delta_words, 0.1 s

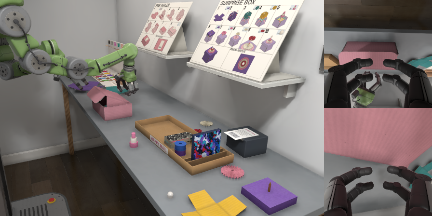R -194 434 1515, -13 95 29, -72 -29 63, 30, tips 18 -19 130, 18 27 135, -18 18 130, -18 -18 131. L -406 378 1431, 52 81 28, -46 -1 89, 20, tips 19 18 130, 18 -18 131, -18 -18 130, -18 18 131. Base. Camera 533, 0 33 95, 100 -1 0

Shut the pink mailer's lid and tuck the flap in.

R up 2 tipaway 1 close 9t500500500i500492496m500501500r500500500 L left 1 up 1 near 2 tipaway 0 open 1t500501500i500500500m500500500r500500500 B500500500
